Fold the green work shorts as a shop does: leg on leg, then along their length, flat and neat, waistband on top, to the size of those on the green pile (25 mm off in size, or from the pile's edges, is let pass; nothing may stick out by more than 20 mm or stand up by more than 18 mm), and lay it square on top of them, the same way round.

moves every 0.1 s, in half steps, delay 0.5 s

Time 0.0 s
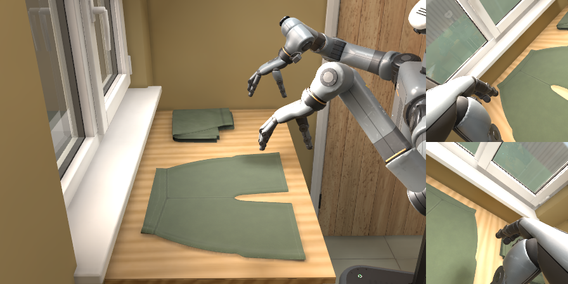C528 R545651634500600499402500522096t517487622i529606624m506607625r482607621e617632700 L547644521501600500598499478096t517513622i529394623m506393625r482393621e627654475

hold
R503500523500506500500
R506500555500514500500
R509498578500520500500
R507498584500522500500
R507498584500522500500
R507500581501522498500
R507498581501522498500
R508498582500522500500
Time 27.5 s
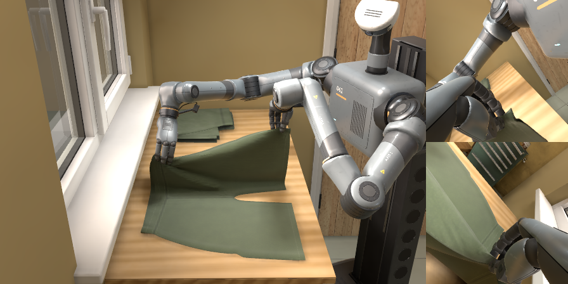C528 R459689581480598505502505400001t518540622i524557624m506558624r487552621e530656662 L553663586499598520502520402000t516458622i524443625m506444624r487449621e595670493

R500512462503502507500 L500522434510502499500
R500516462503502507500 L500530434508502498500
R500518465503502507500 L502534436507502500500
R502518466503502507500 L501536437507502500500
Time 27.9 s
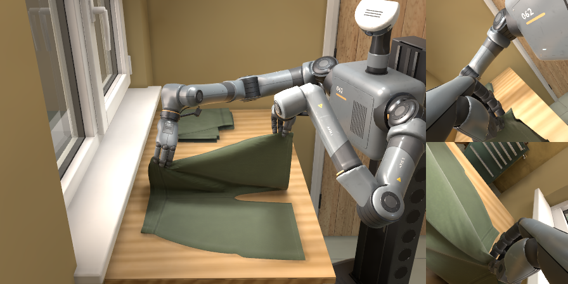C528 R459688573475597507499507400001t517540622i524557625m506558624r487552621e529655656 L554662571500596528500528404000t516458622i524443625m506444624r487449621e606674488

R502518466501502505500 L500536442507502500500
R501520468501502505500 L499538443507502500500t505470484
R500522469502502504500 L499540443507500500500
R500522469502502504500 L502542447507502500500
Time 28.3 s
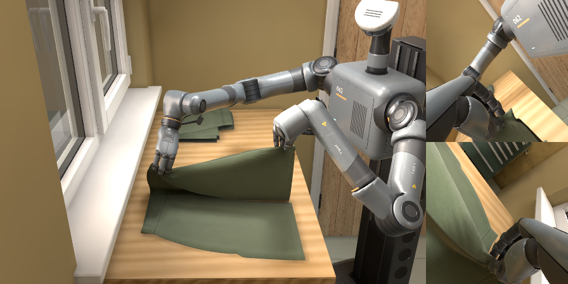C528 R459692564471595510498510401001t517540622i524557625m506558624r487551621e528656650 L554668557500593536499536407000t516458622i524443625m506444624r487449621e617679486

R502522471501502505500 L501542449507502500500
R501524472501502505500 L500544451505502499500
R498526476502502504500 L500546453505502499500
R501524475502502504500 L500548458505502499500
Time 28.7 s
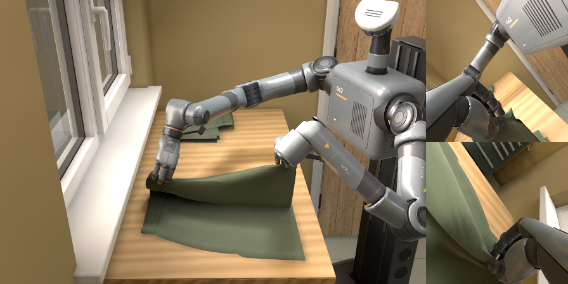C528 R459696557468594512496511401001t517540622i524557625m506558624r487551621e529657644 L553677545501591541498541409000t516458622i524443625m506444624r487449621e626682486

R500524477 L501546461504502500500
R501524479501502503500 L501546463504502500500
R502522482501502503500 L499540467504502500500
R502514489 L501524479
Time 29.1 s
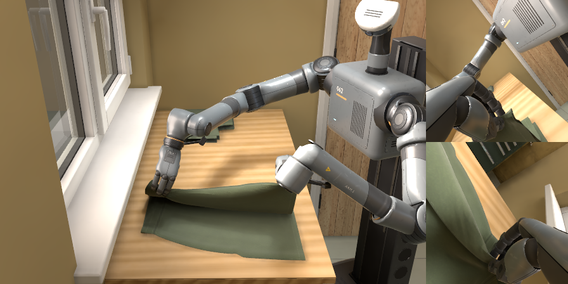C528 R459701551465593514494513401001t517540622i524557625m506558624r487551621e530658638 L554686534502589546497546411000t516458622i524443625m506444624r487449621e630685487

L501508494
hold
hold
hold
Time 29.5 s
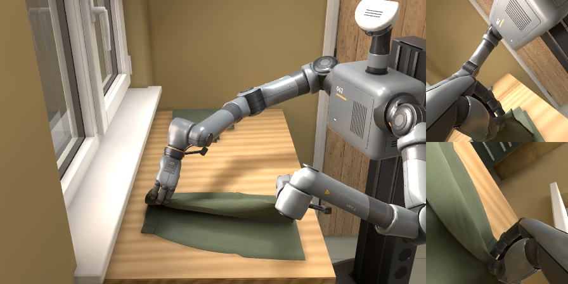C528 R459707547464592516492514401001t517540622i524557625m506558624r487551621e531660633 L554696526502587550496550414000t516458622i524443625m506444624r487449621e632687489

hold
hold
hold
hold
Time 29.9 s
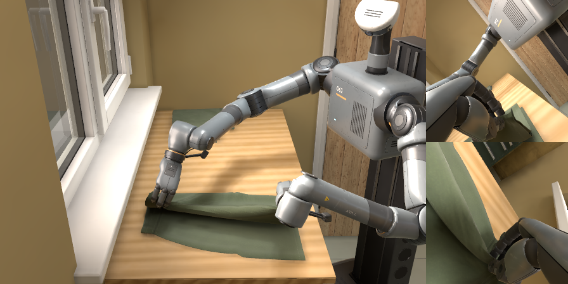C528 R459707546464592516492514401001t517540622i524557625m506558624r487551621e531660633 L554697525502587550495550414000t516458622i524443625m506444624r487449621e632687489

hold
R499504495 L500508488503500499500e504490493
R500508488503500499500 L500518477e507482485
R500510484 L502524471504500500500e506488490
R500510484505500499500 L502528471507500500500e503498499
R499510486 L503530469507500500500e499502502
R499512486504500498500 L503530469507500500500e499494495
